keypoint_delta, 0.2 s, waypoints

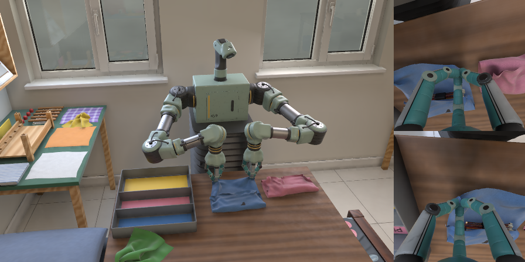R 69 927 1278, 0 100 0, 93 0 -37, 1, tips 0 -8 147, 8 6 146, -6 4 147. L 245 924 1294, 0 100 0, 92 0 40, 0, tips 0 6 147, 7 -4 141, -5 -7 148. Base. Camera 973, -1 47 88, 100 2 0

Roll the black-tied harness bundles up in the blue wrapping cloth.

R500497498472500510527501491t500525483i470482475m530482473 L500497499505500501496500499t500486492i498501498m517513489 B500500500
